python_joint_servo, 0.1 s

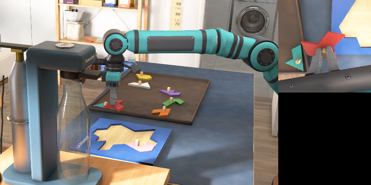R joints -19 39 51 0 89 12, 970 319 82, 0 0 -100, -13 99 0, 12. Camera 612 1732 633, 17 -93 -33, -98 -20 4
arm.servo_j([-0.339, 0.684, 0.896, -0.003, 1.557, 0.207])
arm.gripper.move(0.012)

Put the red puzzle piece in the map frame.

arm.servo_j([-0.407, 0.740, 0.797, -0.003, 1.601, 0.642])
arm.gripper.move(0.000)
